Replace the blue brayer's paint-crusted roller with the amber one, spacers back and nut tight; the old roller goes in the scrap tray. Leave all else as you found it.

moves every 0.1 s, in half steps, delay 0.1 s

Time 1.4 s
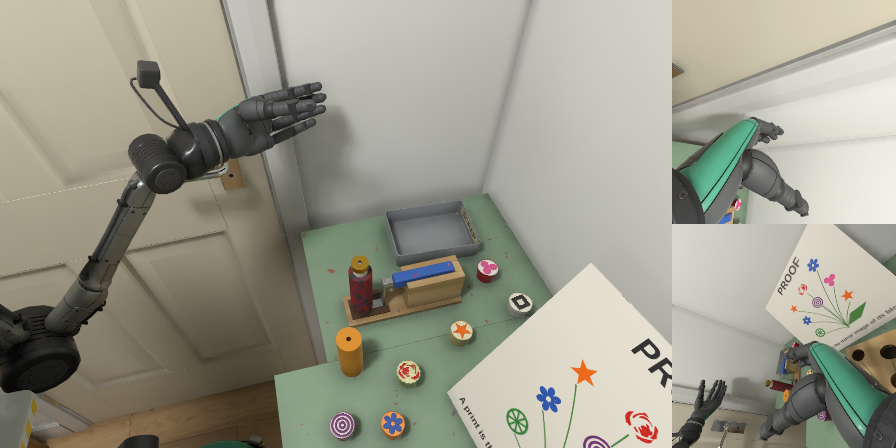C550 R503622266468490594590527534096t515488623i521606624m504606625r487607622l472604602e420635179 L486589379598483507499459409096t515512623i521394624m504394625r487393622l472396602e385639313

hold
R500492500
R500480500
R500476500
R500478500
R500484500
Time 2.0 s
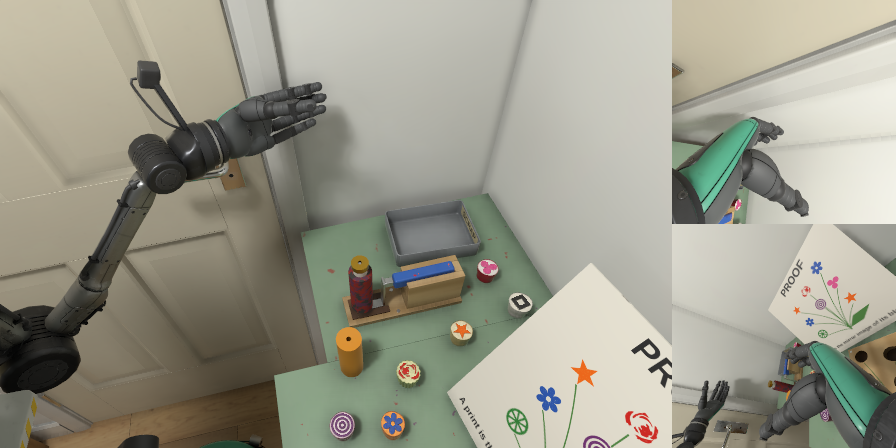C550 R503618266468490594590527534096t515488623i521606624m504606625r487607622l472604602e421634178 L486589379598483507499459409096t515512623i521394624m504394625r487393622l472396602e385639313

hold
hold
hold
B498497500
B494490500
B489480500
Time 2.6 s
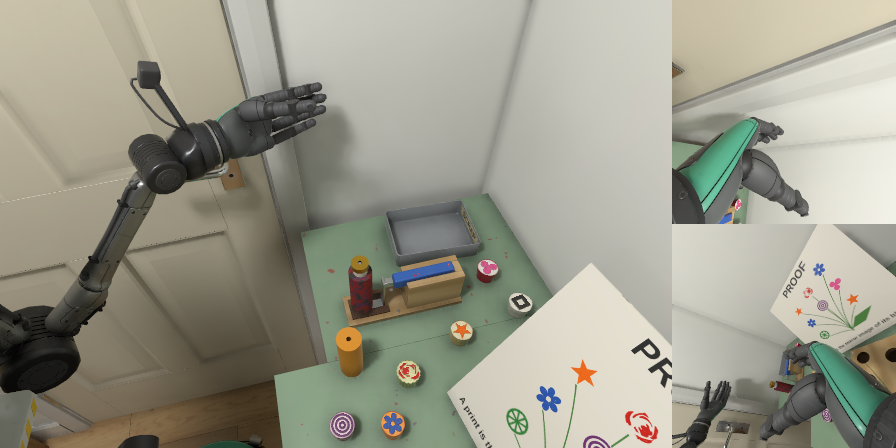C550 R503617266467490594590527534096t515488623i521606624m504606625r487607622l472604602e422634177 L486589379598483507499459409096t515512623i521394624m504394625r487393622l472396602e385639312

B485471500
B482466499
B480464499
B481465500
B484470500
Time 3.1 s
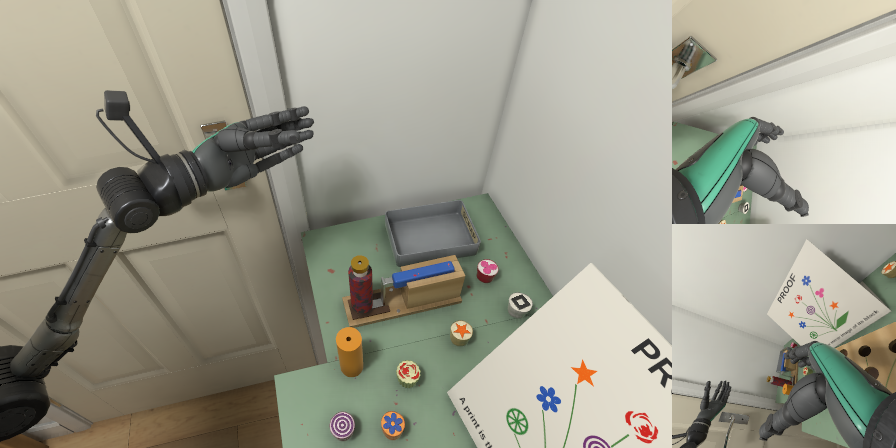C550 R498617249468490594590527534096t515488623i521606624m504606625r487607622l472604602e416634160 L481588361598483507499459409096t515512623i521394624m504394625r487393622l472396602e380639296

B488478500
B493488500
hold
hold
hold
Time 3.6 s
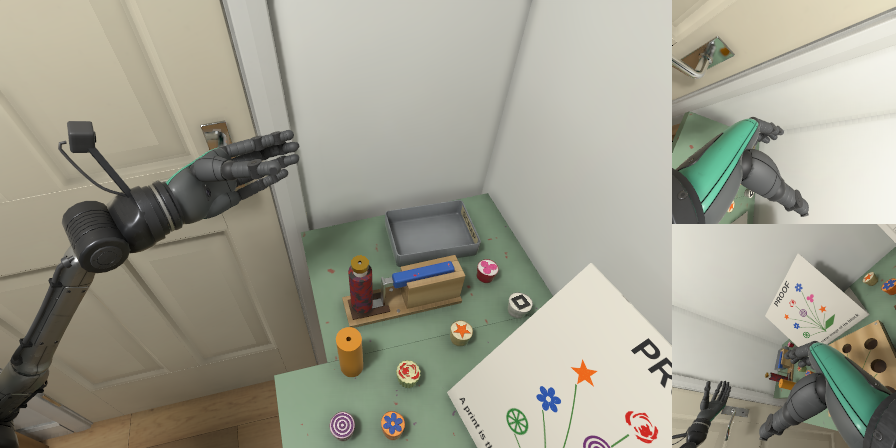C550 R494617238468490594590527534096t515488623i521606624m504606625r487607622l472604602e413634150 L477588350598483507499459409096t515512623i521394624m504394625r487393622l472396602e377639285

hold
hold
hold
hold
hold
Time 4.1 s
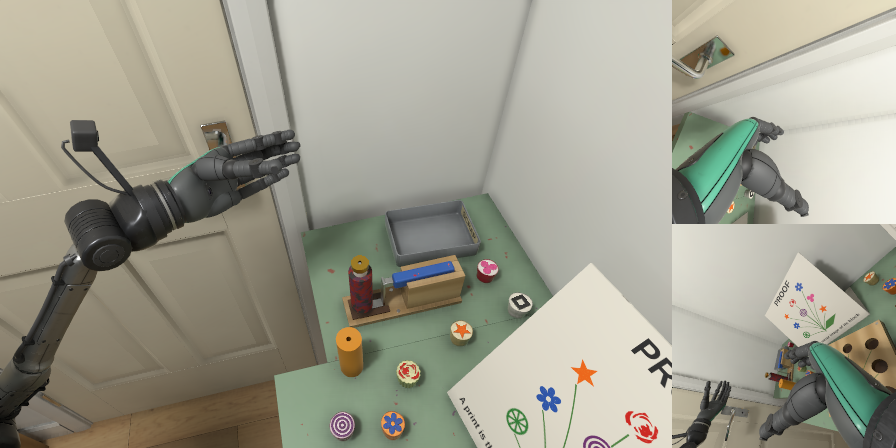C550 R494617238468490594590527534096t515488623i521606624m504606625r487607622l472604602e413634150 L477588351598483507499459409096t515512623i521394624m504394625r487393622l472396602e377639285

hold
Li501500500r500508501l500501501
Li502500500m501500500r500538496l502520507
Lm502500500r502562471l505552498
Li502500500r502552451l507562471
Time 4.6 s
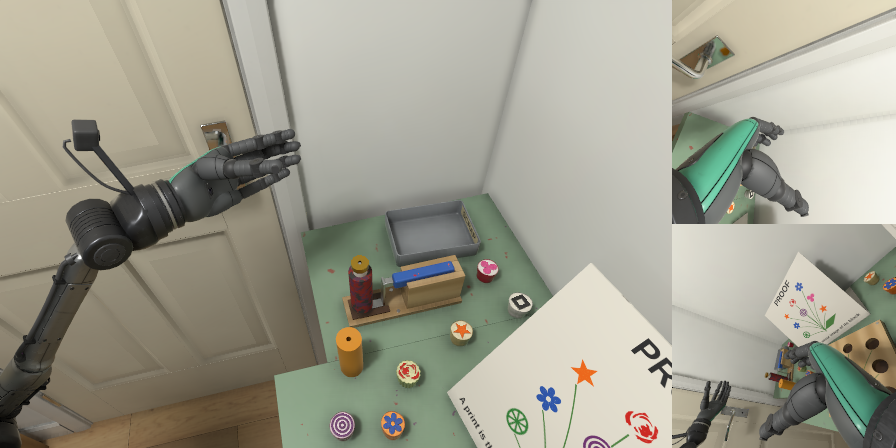C550 R494617239468490594590527534096t515488623i521606624m504606625r487607622l472604602e413634150 L477589351598483507499459409096t515512623i522395624m504394625r487408623l472401605e377639285

Lr503525452l505539452
Ll502512464
Ll500499484
hold
L503502499501500504500t500495501i500509501m500506500l500500497e495500513
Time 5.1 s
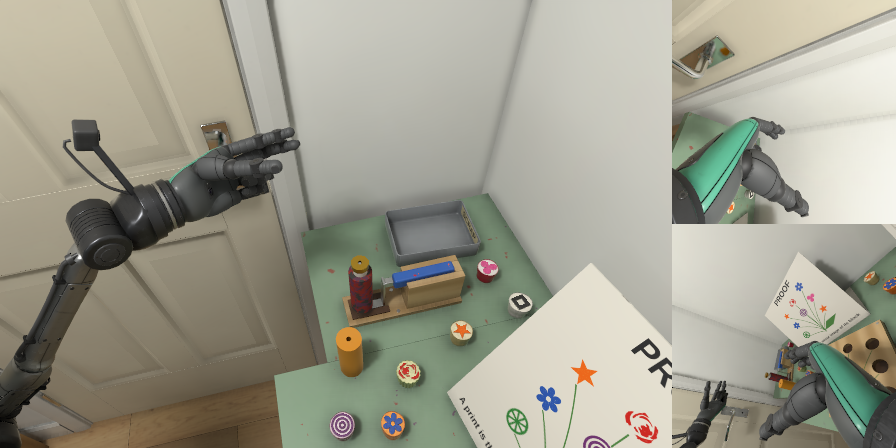C550 R494617239468490594590527534096t515488623i521606624m504606625r487607622l472604602e413634150 L477589351598483507499459409096t515512623i524395624m506394625r490460567l479461563e377639285

L504510499502502513500t500489501i500514501m500511500r500499499e491498531
L509516499502504524500t500489501i500513500m500512500e496496541
L513522498504506531500t500487500i500511500m500512500e505496546
L516524497504506535500t500488500i500512500m500512500e512494549
L516526497506506538500t500487500i500512500m500512500e516492550
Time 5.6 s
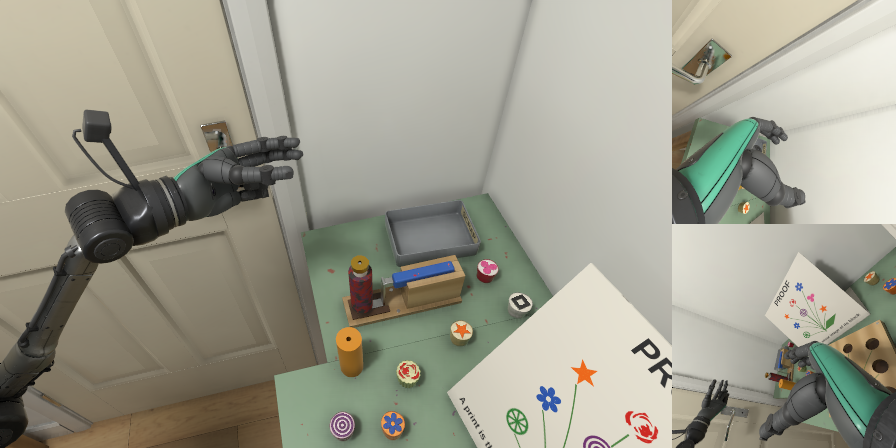C550 R494617239468490594590527534096t515488623i521606624m504606625r487607622l472604602e413634150 L479592351600498504503461408075t515499624i524411625m506408625r490460566l478461560e376639293

L516524497506506538500t500488500i500506500m500512500e521490550
L516524497504506537500t500491500i500505500m500505500e525488549
L516526497504506537500t500497500m500505500e530486549
L517526495506506538500t500498500e532484547
L518526496506506538500t501490498i499506499m500507498r500500499l501499499e535482544
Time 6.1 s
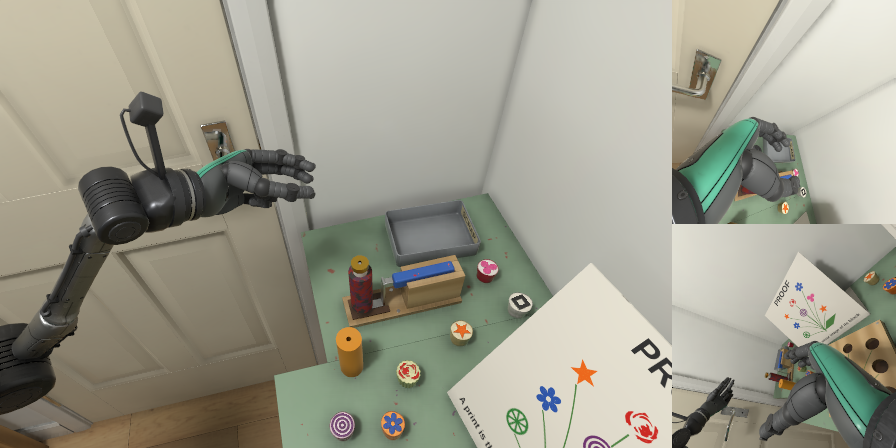C550 R494617239468490594590527534096t515488623i521606624m504606625r487607622l472604602e413634150 L484601350595532499510467406046t515483624i524424625m506422625r490460566l478461560e382636306

L518524496506506538500t500499500i500501500m501501500r500500501l501500500e538478543
L518524496504506537500t500501500i500499500e539476539
L518526498504506537500m500498501r500500501
L518526498506506538500
L520528497506506538500
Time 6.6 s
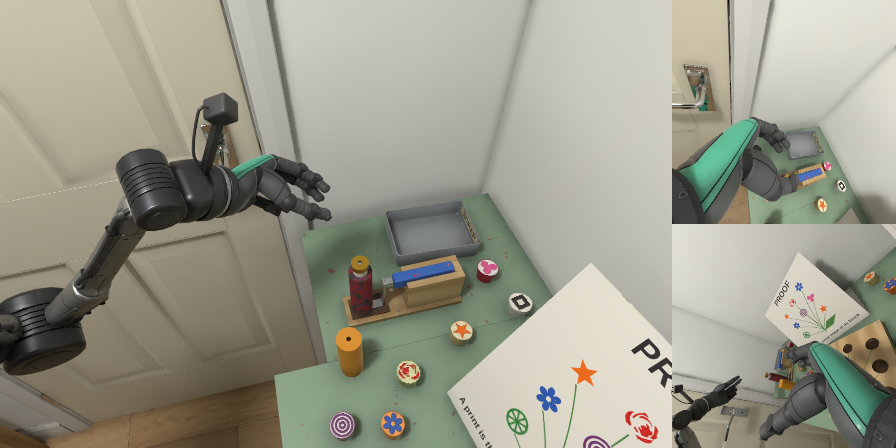C550 R494617239468490594590527534096t515488623i521606624m504606625r487607622l472604602e413634150 L488609348578563496515476404042t515481624i524425625m507425625r490460567l479461560e391630317

L520528497504506537500
L520528497504506537500
L520526497504506537500
L521526495504506537500
L521528495506506538500
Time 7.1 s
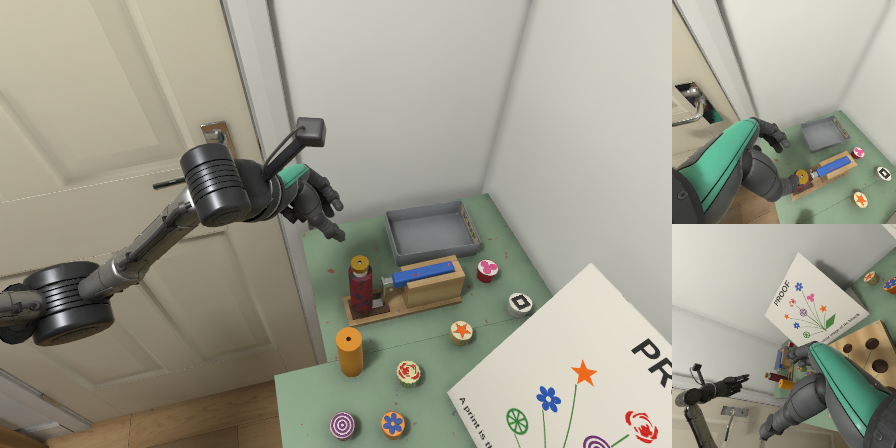C550 R494617239468490594590527534096t515488623i521606624m504606625r487607622l472604602e413634150 L492618347551586496516486402042t515482624i524425625m506425625r490460566l479461560e403624323

L520528497506506538500
L520528497504504535500
L522528497504504535500e558494457
L520526497503506533500e560506432
L518524491503506529500e548502443
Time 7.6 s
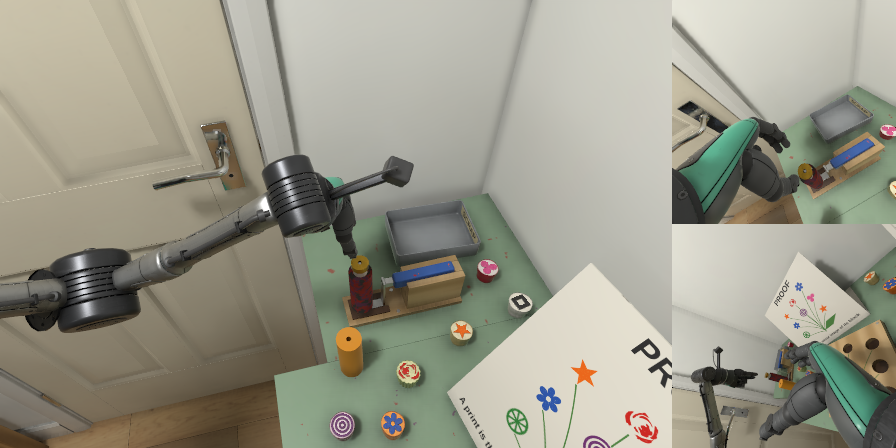C550 R494617239468490594590527534096t515488623i521606624m504606625r487607622l472604602e413634150 L497626347518598498514496401042t515482624i524425625m506425625r490460566l479461560e417618320

L513518494503504520500e530494468
L507510498504502514500e517494483
L502506501
hold
L500500500500500500500
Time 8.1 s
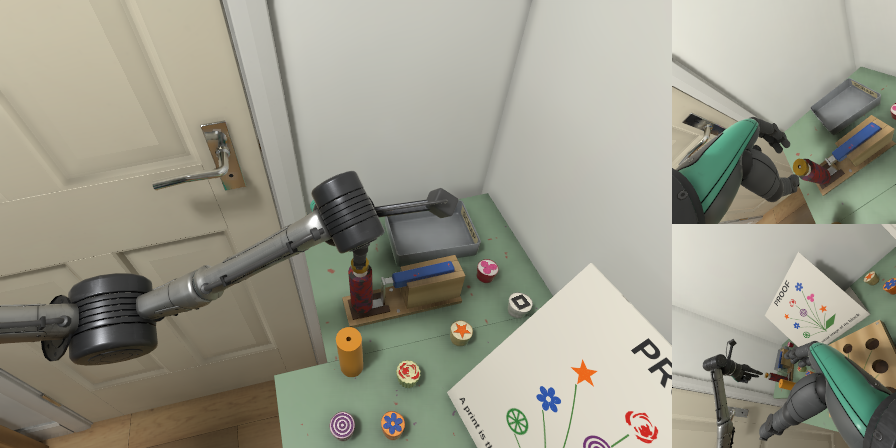C550 R494617239468490594590527534096t515488623i521606624m504606625r487607622l472604602e413634150 L499631345500600500511500401042t515482624i524425625m506425625r490460566l479461560e424617312

hold
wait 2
L501500498500542500500t500497500i500501500m500501500
L501502496500582500500t501486498i499506499m500506498r500500498l500499498
L499504497500600500500t500497500i500501500m500502500r500500499l500499500
L501502498500602500500t501487497i500507499m500507498r500500498l500500499
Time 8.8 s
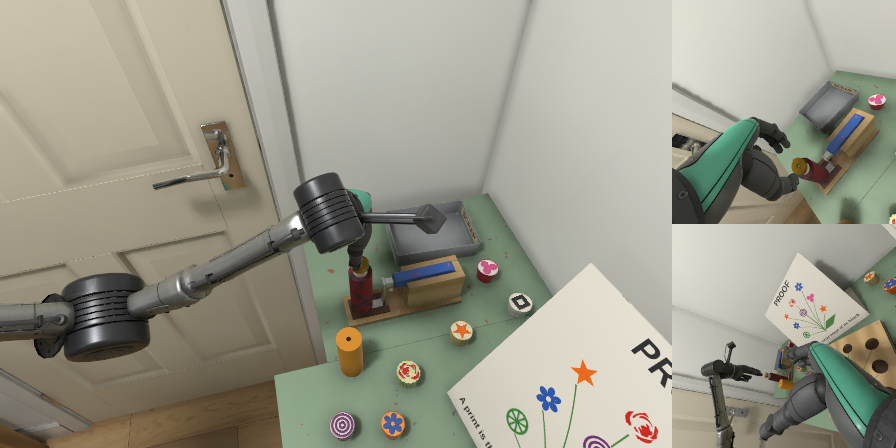C550 R495617239468490594590527534096t515488623i521606624m504606625r487607622l472604602e413634150 L500631345500600500482500402036t516477624i523427625m506427625r490460566l479461559e418620315

L501502496500602500500t499506501i501499501m500498501r500500501l500500501
L502502494500602500500
L501502496500602500500t499509502l500500501
L501502498500602500500
L501502498497602501500
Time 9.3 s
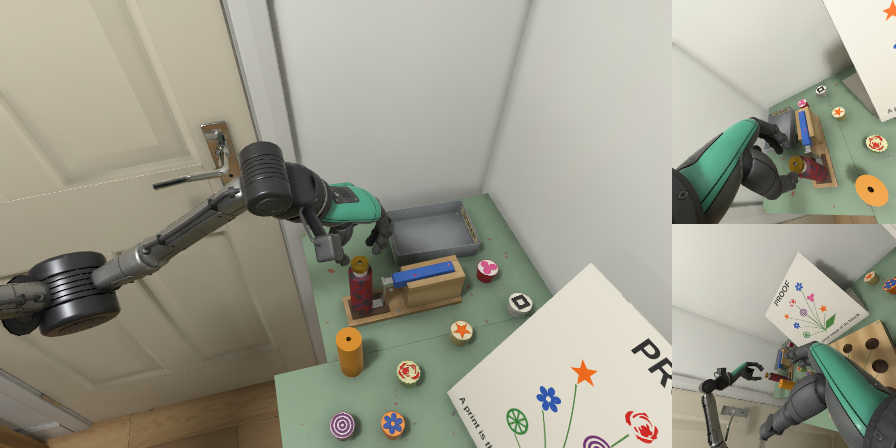C550 R494617239468490594590527534096t515488623i521606624m504606625r487607622l472604602e413634150 L500632344499600501410500457036t515478624i524428626m506427625r490460566l479461560e403622326

L500502500497600501500
L500500500498600499500
L500500500498602499500
L499498502497602501500
L499498502497602501500
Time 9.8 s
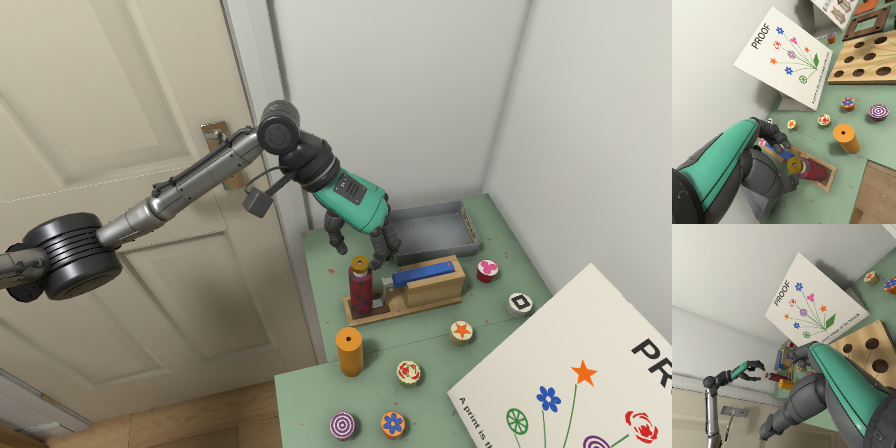C550 R494617239468490594590527534096t515488623i521606624m504606625r487607622l472604602e413634150 L500632344500600501412499547038t515480625i524427626m506427625r490460566l479461560e406612334

L499498502497600501500
L500498500498594499500
L500496500498558499500
L500496500500522500500
hold
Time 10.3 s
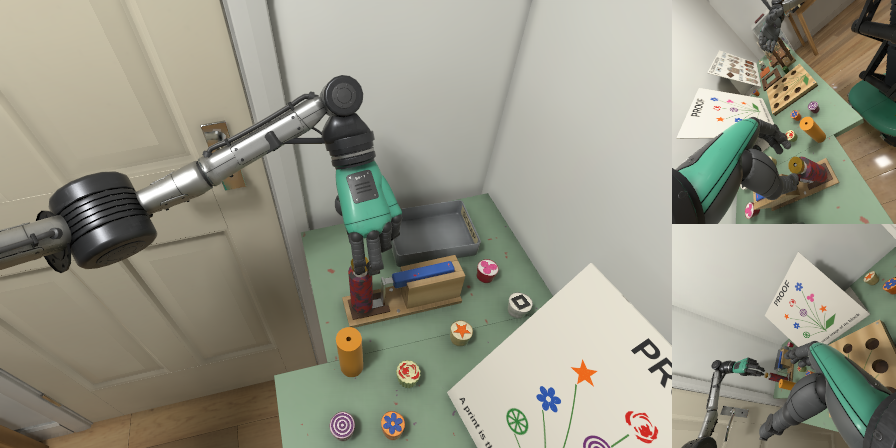C550 R495617239468490594590527534096t515488623i521606624m504606625r487607622l472604602e413634150 L500632344501600499474501596038t515480625i524427626m506427625r490460566l479461560e424596334

hold
hold
hold
L501516503
L501530504500498500500
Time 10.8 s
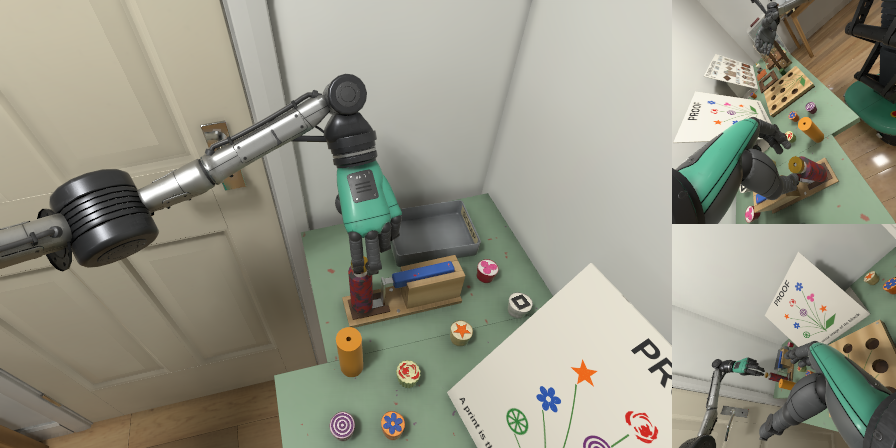C550 R494617239468490594590527534096t515488623i521606624m504606625r487607622l472604602e413634150 L500632344500600500476500597038t515480625i524427626m506427625r490460566l479461560e425596334

L499532502
L500528500
L500518500
hold
hold
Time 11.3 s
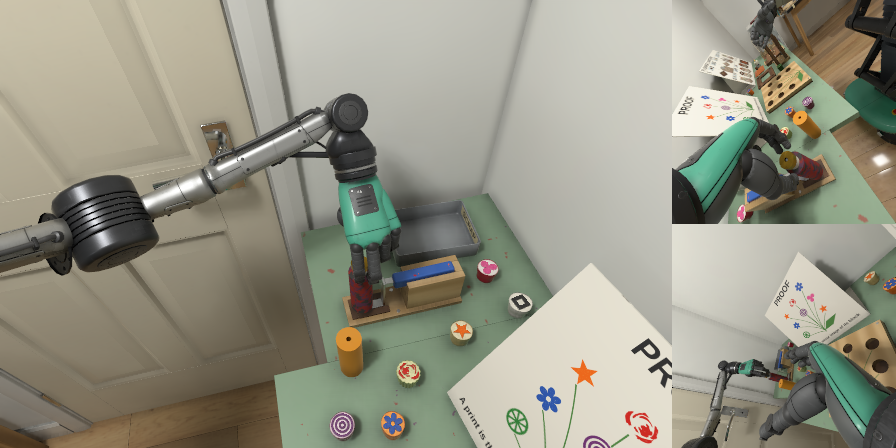C550 R494617239468490594590527534096t515488623i521606624m504606625r487607622l472604602e413634150 L500639345500600500475500597038t515480625i524427626m506427625r490460566l479461560e424597333

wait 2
Lt500496500i500504500m500503500
Lt500493500i500506500m500505500
Li500506500m500505500
Lt500495500i500507500m500505500
Lt500495500i500507500m500505500
Lt500498500i499502500m500505500
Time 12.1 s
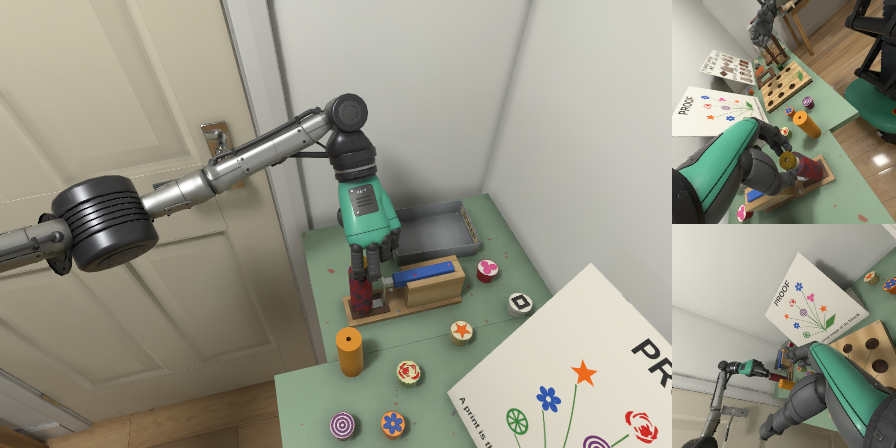C550 R494617239468490594590527534096t515488623i521606624m504606625r487607622l472604602e413634150 L500639345500600500475500597025t515473625i524434626m506432625r490460566l479461560e424597333

Lt500500499m500505500
Lt501491498i499507498m500503499
Lt502477493i498514496m500508496r500500497l500500498
Lt503470490i498516495m500511495l501500497
Lr500500497
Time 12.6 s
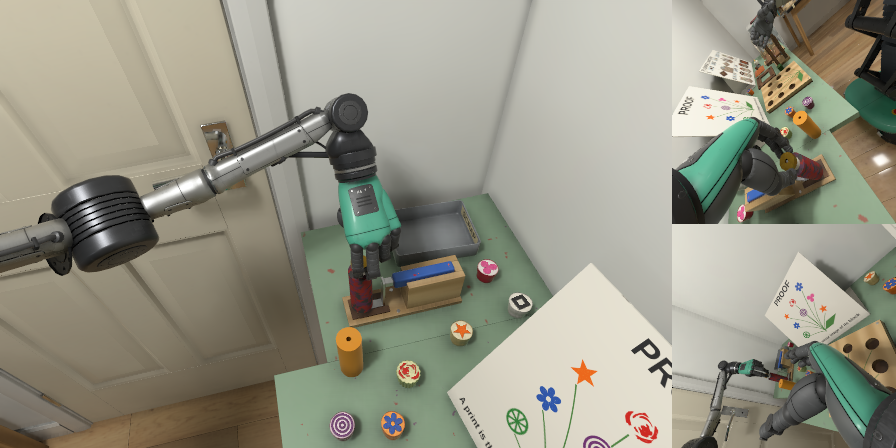C550 R494617239468490594590527534096t515488623i521606624m504606625r487607622l472604602e413634150 L500639345500600500475500597021t515472625i524437626m506437625r490460565l479461559e424597333

Li497517494m499511495r500500497l501499497
Lt503469487i497519493m499513494
Lt503470489i497518494m500512495r500500497l500500498
L498498499t503474490i497517494m500510495r500500497l500500498
Ll500500498
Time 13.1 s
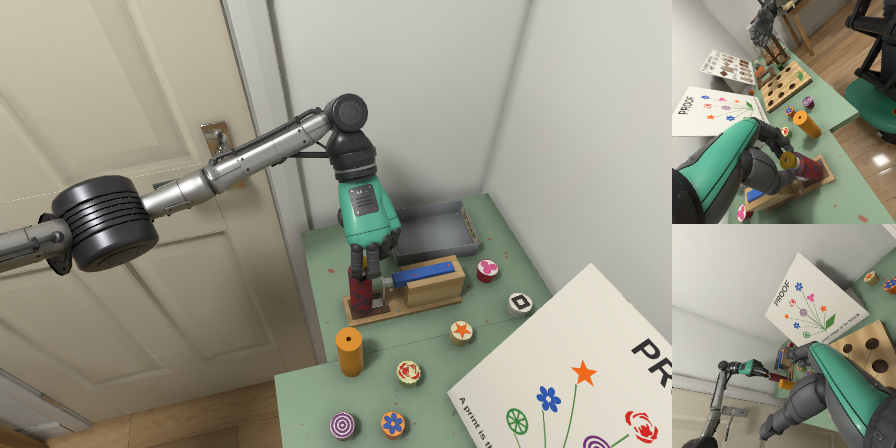C550 R495617239468490594590527534096t515488623i521606624m504606625r487607622l472604602e413634150 L501639345500600500475500597019t514471624i525437626m506437625r491460560l479460555e424597333

Lt505470489i496518494m499512495r499499497l500499498
Lt505467486i496520492m500513494l500499498
Lt505469487i496520493m500512495
Lt505474490i496517494m500509496r500499499l500499499
Lt505470488i495519493m500512495l500499499
Lt505468487i495520492r500499499
Lt504474491i497518494m500510496r500499499
Lr500499499
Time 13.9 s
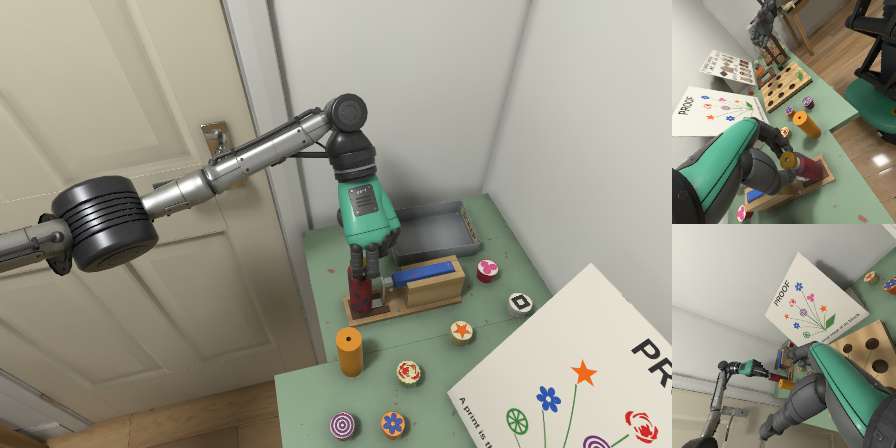C550 R495617239468490594590527534096t515488623i521606624m504606625r487607622l472604602e413634150 L500639345500600500475500597019t514471624i524436626m506437625r490458556l478458551e424597333

hold
L499500497500490500500
L499500497500474500500
L498498499500460500500t505472490
L498500499500450500500t507469488i496518493m499512495
L500500500501440498500t508466486i496519493m499514494
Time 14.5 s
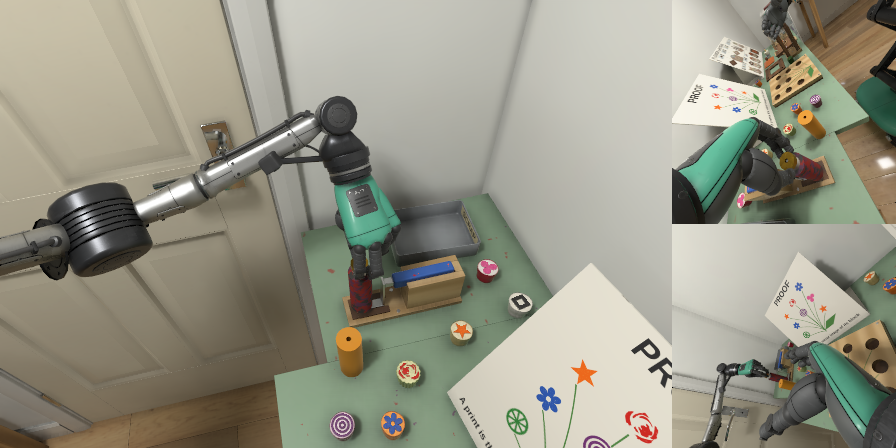C550 R495617239468490594590527534096t515488623i521606624m504606625r487607622l472604602e413634150 L500639344500600500458500591019t513471624i525438626m506437625r490457556l478458551e419602334

L501500498501430498500t510465485i495519492m499515493
L500500500501420498500t512464484i495519492m499516492
L500500500501412498500t516464484m499517492e443546488
L502498501501434498500i496517493
L503498499500470500500t517464484
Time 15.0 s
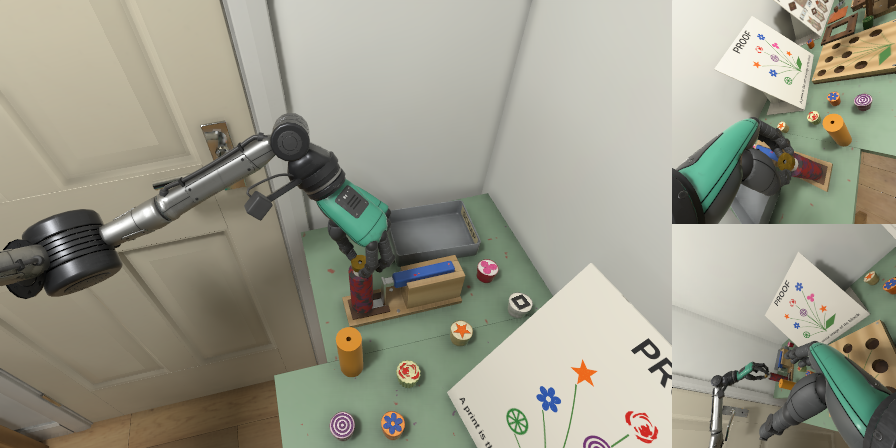C550 R494617239468490594590527534096t515488623i521606624m504606625r487607622l472604602e413634150 L500639344500600500411500545017t507470624i525440625m506436625r490457556l478458551e404614334

L501500498i495520491
hold
Lt505468486i496521492m500513494
L498500499500488500500t501485496i498510498m500505498
L499500497500470500500t499500500i501500500m500499500
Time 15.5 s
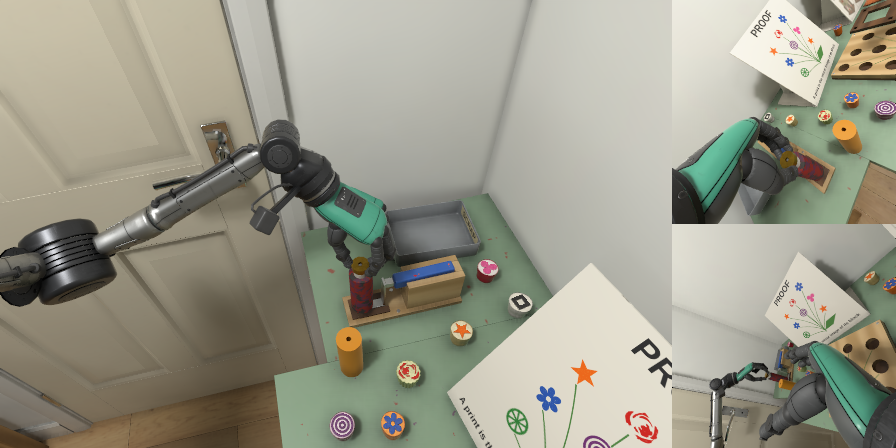C550 R495617239468490594590527534096t515488623i521606624m504606625r487607622l472604602e413634150 L500639344500600500406500533018t519470624i525436626m505438624r490457556l478458551e402616333

L499500497500444500500t499501500m500499500
L499502497500418500500
L501500498501404498500i499500500
L501500498501400498500
L501500498501400498500t498496499i498505499m501501500r500502510l501503509
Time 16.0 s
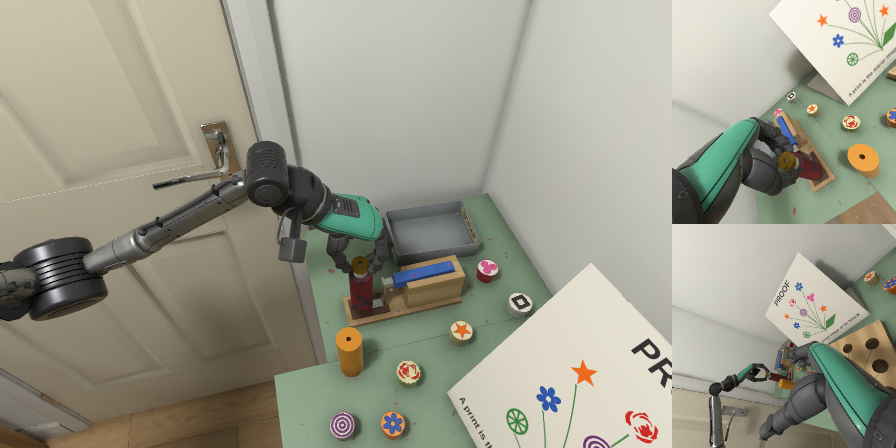C550 R494617239468490594590527534096t515488623i521606624m504606625r487607622l472604602e413634150 L500639344500600500403500476023t517473625i525435626m505435625r490457556l478458551e399621329

L501500498502398501500t499490498i498508498m501504499r500502509l501503507
L503498499502398501500t500485496i498510497m500506498r500501504l500501503
L501498498502398501500t503484496m500508497r500500497l500500498
L501498498502400501500r500500497
L500498500502400501500t504485496r500500497l501499498
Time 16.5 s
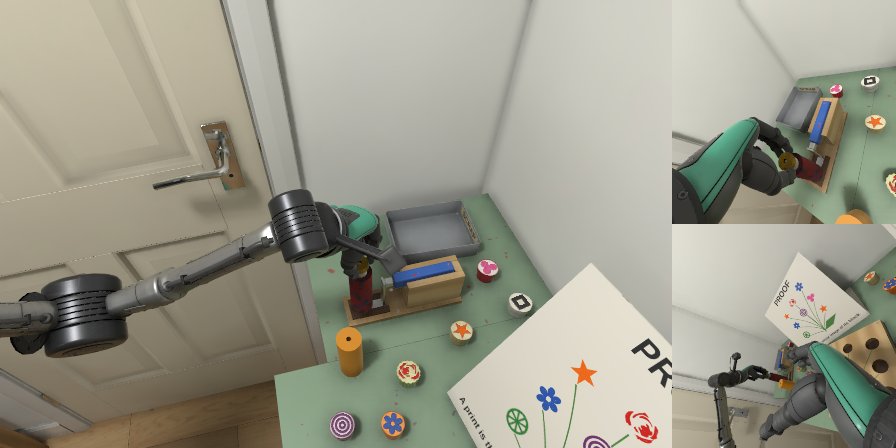C550 R494617239468490594590527534096t515488623i521606624m504606625r487607622l472604602e413634150 L500640344501600499462500408020t514471624i524437626m506435625r490459562l478460556e411624316

L501498498502428501500t503486496m500507497r500500497l501499498
Li499507498m500506498l501499498
L500498500499494502500t503490497i499506498m500504498r500499497l500500498
Lt503491498i499505499
Lt503492499m499504499l500499499
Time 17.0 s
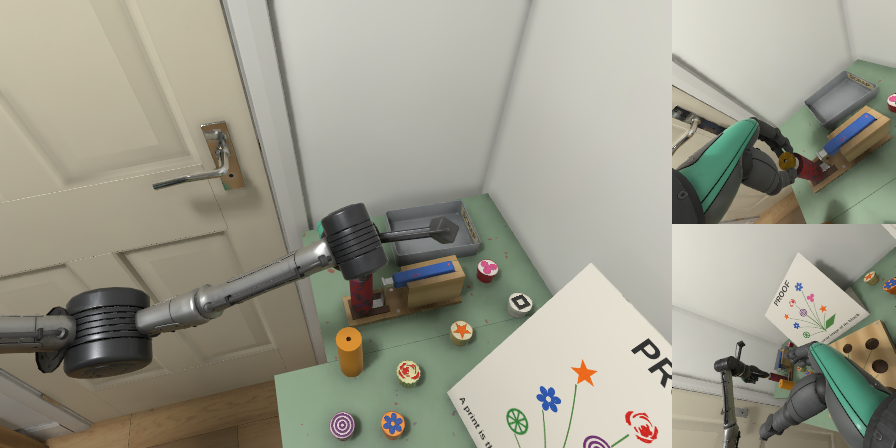C550 R495617239468490594590527534096t515488623i521606624m504606625r487607622l472604602e413634150 L500640344500600500511500401020t515471624i525437626m506436625r490459558l479460553e423620309

Lt501496499i499502499m500502499r500500501
Lt499500500i500500499m501500500r500501501l500500501
L500498500500508500500t499501500i500499500m501499500
L500498500500518500500t500501500i500499500m500498500
L498500499500546500500t500502500i500498500m500498500
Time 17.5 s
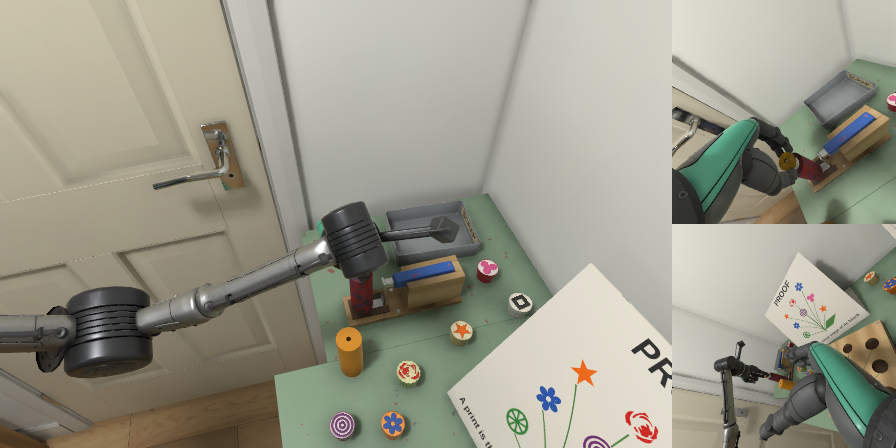C550 R495617239468490594590527534096t515488623i521606624m504606625r487607622l472604602e413634150 L500639344500600500509500400023t515473625i525436626m507435625r491459558l478459553e423620309

L498500499500584500500t500504500i500496500m500496500
L497500501499606502500t500505500i500493500m500494500r500500502l501501502
L497500501499612502500t500503500i499495500m500497500r499499505l501501504e422508559
L500500500500612500500l500500503
L500498500498612499500r500500504l500500503
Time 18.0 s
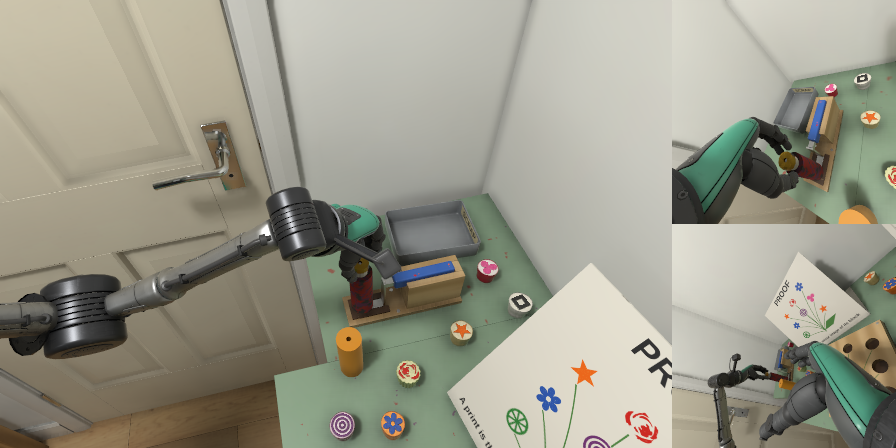C550 R494617239468490594590527534096t515488623i521606624m504606625r487607622l472604602e413634150 L500639344499600500439499421035t515478625i524429626m507428625r490459560l479460555e407624319

L500498500498612499500r500500502
L499500502498612499500r500500502l500500502
L499498502497612501500r500500502
L499496502497612501500l500500501e534458531
L499498504496612501500r500501501
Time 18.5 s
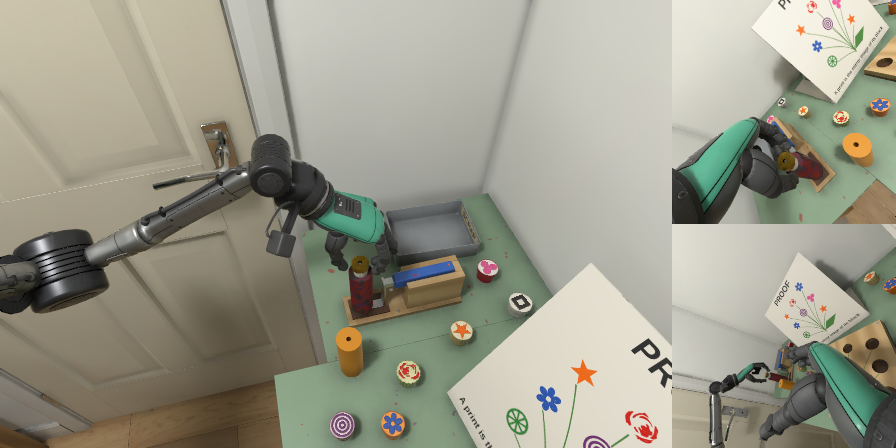C550 R494617239468490594590527534096t515488623i521606624m504606625r487607622l472604602e413634150 L500639344499600501401499512035t515478625i524428626m507429625r490459565l478460559e400617333

L501498503496612501500
L501496503497612501500
L501496503497610501500
L500496500498578499500
L500496500498534499500
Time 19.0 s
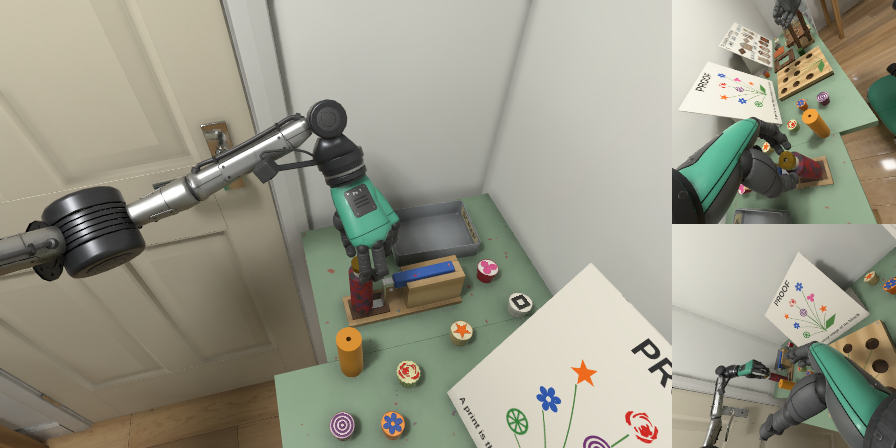C550 R494617239468490594590527534096t515488623i521606624m504606625r487607622l472604602e413634150 L500639344500600501460499592035t515478625i524428626m507429625r490460566l478460559e420601335

hold
hold
Lt500497500i500503500m500501500
Lt500493500i500507500m500505500
hold
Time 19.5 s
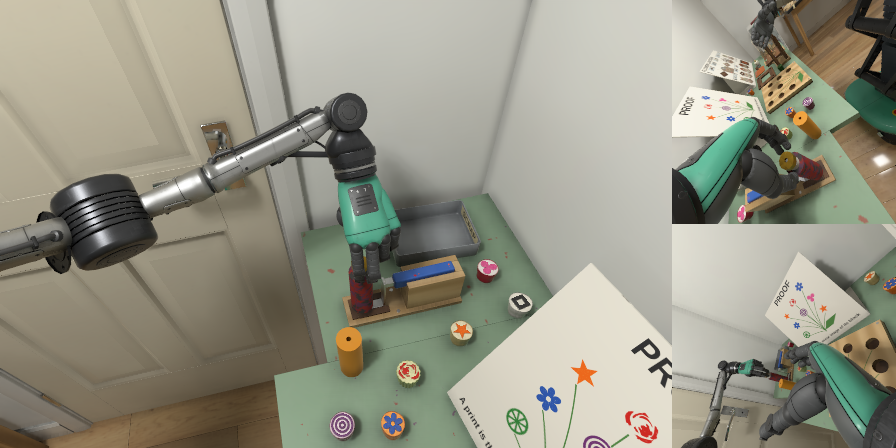C550 R494617239468490594590527534096t515488623i521606624m504606625r487607622l472604602e413634150 L500639344500600500475500597034t515478625i524429626m507429625r490460566l478460559e424597334

Lt500494500i500506500m500505500
Lt500497499i500503499m500501500
L498500499502498501500t500493498i499505498m499502499r500500499l501500499
L498500499500490500500t501488496i499507498m499504498r500500497l501500497
L500500500500476500500t501487496i499507498m500505498
